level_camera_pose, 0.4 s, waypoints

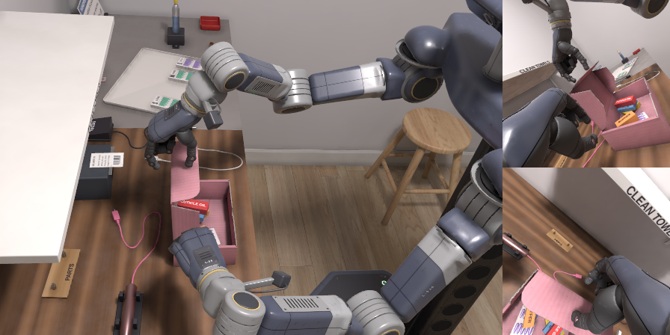R -94 689 736, 9 100 1, -99 9 -11, 31, tips 15 15 124, 15 79 125, 7 43 74, -10 41 66, -21 39 59. L -35 774 584, -26 81 53, 36 59 -72, 10, tips 15 -29 124, 15 -64 125, 6 -44 74, -10 -40 66, -21 -39 60. Base. Camera 904, 7 68 73, 100 -10 0
R477672434509600501401509489031t500500500i500500500m500500500r500500500l500500500 L491693396474581553536559428010t500500500i500500500m500500500r500500500l500500500 B500500500

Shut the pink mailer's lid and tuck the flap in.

R478678434509600501401509489032 Li500499500
